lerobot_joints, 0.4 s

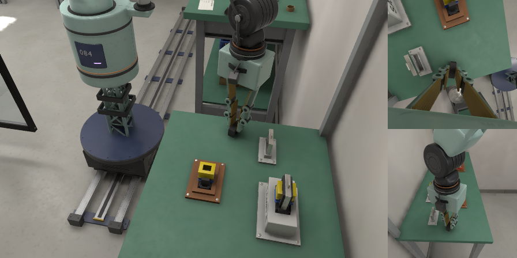R joints -54 46 99 0 35 81, 503 655 49, 0 0 -100, -45 -89 0, 20. Torso joints 155. Camera 1191 649 676, -70 -13 -70, -19 98 1
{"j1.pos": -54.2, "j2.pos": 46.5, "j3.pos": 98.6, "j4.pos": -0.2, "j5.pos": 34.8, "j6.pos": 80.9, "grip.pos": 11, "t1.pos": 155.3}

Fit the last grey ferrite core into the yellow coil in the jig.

{"j1.pos": -51.5, "j2.pos": 44.3, "j3.pos": 95.7, "j4.pos": 0.1, "j5.pos": 40.1, "j6.pos": 71.6, "grip.pos": 6, "t1.pos": 155.4}
